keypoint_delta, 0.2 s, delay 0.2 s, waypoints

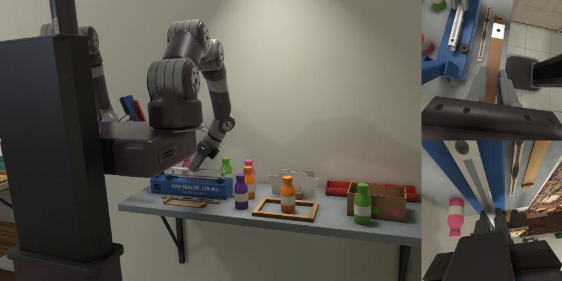R -86 360 1312, -56 80 23, -38 0 -92, 15. L -289 314 1286, 56 80 -23, -39 1 -92, 23. Base. Camera 472, -1 20 98, 100 6 0

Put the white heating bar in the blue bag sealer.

R500501509497502486508502514 L500500501508500520491500478
